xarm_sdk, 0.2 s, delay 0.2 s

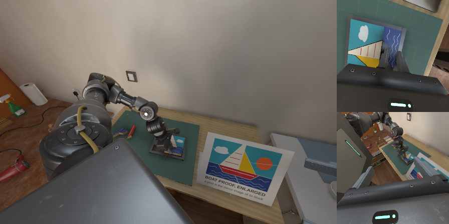R 324 -60 1398, -9 91 -41, 100 9 0, 110. L 380 325 993, 21 -33 -92, -84 -54 0, 22. Base. Camera 108 61 1631, 51 54 -67, 73 -69 0
right.set_servo_cartesian([323.8, -60.0, 1398.3, -179.6, -65.7, 95.1])
right.set_gripper_position(850)
left.set_servo_cartesian([379.9, 325.1, 993.0, -179.9, -22.7, -57.7])
left.set_gripper_position(170)
base.move(0.0, 0.0, 0.0)

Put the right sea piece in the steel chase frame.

right.set_servo_cartesian([323.7, -60.1, 1398.3, -179.6, -65.7, 95.1])
left.set_servo_cartesian([380.0, 322.9, 981.8, -179.8, -22.8, -57.7])
left.set_gripper_position(3)
base.move(0.2, 0.0, 0.0)
